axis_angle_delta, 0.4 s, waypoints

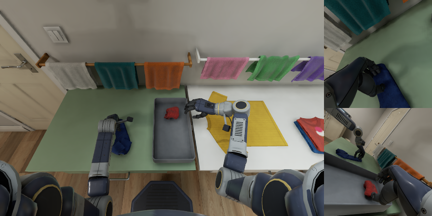R 486 -154 953, 17 44 -88, 33 82 47, 37, tips 15 21 124, 21 73 125, 4 73 125, -13 73 122, -28 76 109. L 481 267 823, 0 0 -100, -93 -37 0, 34, tips 15 -22 124, 21 -71 125, 4 -72 125, -13 -72 121, -28 -73 110. Base. Head 0 55. Camera 105 0 1559, 57 0 -82, 0 -100 0

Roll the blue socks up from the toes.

right position: 0.0 0.0 0.0; rotation: -0.14 0.35 -0.93 0.2; gripper: 3.7; thumb: 0.0 0.0 0.0; index: 0.0 -0.2 0.0; middle: 0.0 0.0 0.0; ring: 0.0 0.0 0.0; little: 0.0 -0.1 0.0
left position: 0.0 0.1 -0.5; thumb: -0.1 -0.1 0.0; index: 0.0 0.1 0.0; middle: 0.0 0.0 0.0; ring: 0.0 0.1 0.0; little: 0.0 0.1 0.0
base: 0.0 0.0 0.0
